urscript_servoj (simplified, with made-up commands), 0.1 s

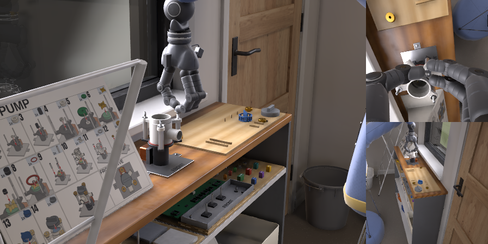R joints 125 6 -108 108 -66 28 25, 614 158 1008, 0 0 -100, -98 21 0, 4, tips 0 -15 159, 15 8 159, -15 15 161. Torso joints 579. Camera -175 1274 1427, 54 -78 -32, -82 -57 0
servoj([2.1741, 0.0971, -1.8816, 1.8849, -1.1490, 0.4936, 0.4396])
rq_move(249)
set_thumb([0.000, -0.015, 0.159])
set_index([0.015, 0.008, 0.159])
set_middle([-0.015, 0.015, 0.161])
set_torso([0.579])

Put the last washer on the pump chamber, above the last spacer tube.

servoj([2.1687, 0.0963, -1.8844, 1.8857, -1.1474, 0.4871, 0.4404])
rq_move(255)
set_thumb([0.000, -0.012, 0.157])
set_middle([-0.015, 0.009, 0.158])
